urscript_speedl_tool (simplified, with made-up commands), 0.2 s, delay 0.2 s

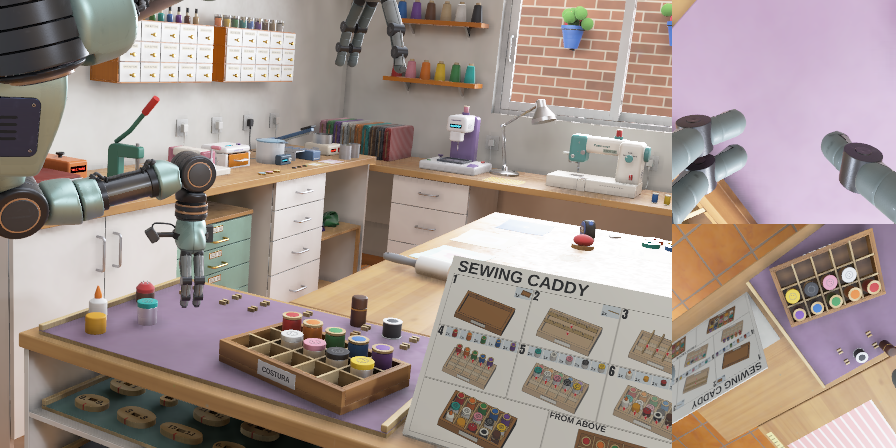R 56 23 1306, 0 100 0, -51 0 86, 126, tips 0 -75 146, 12 74 147, -12 74 147. L -244 486 1528, 0 100 1, -31 -1 95, 44, tips 0 31 145, 12 -30 147, -12 -30 147. Base. Camera 1436, 2 21 98, 100 -7 0

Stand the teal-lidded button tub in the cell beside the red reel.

right: speedl(in_tool([0.002, 0.000, -0.001, 0.00, 0.00, 0.00]), a=5)
right: rq_move(0)
right: set_thumb([0.000, 0.000, 0.000])
right: set_index([0.000, 0.000, 0.000])
right: set_middle([0.000, 0.000, 0.000])
left: speedl(in_tool([0.041, 0.089, 0.022, 0.01, 0.00, 0.13]), a=5)
left: rq_move(144)
left: set_thumb([0.000, 0.031, 0.000])
left: set_index([0.000, -0.029, 0.000])
left: set_middle([0.000, -0.029, 0.000])
set_base([0.000, 0.000, 0.00])
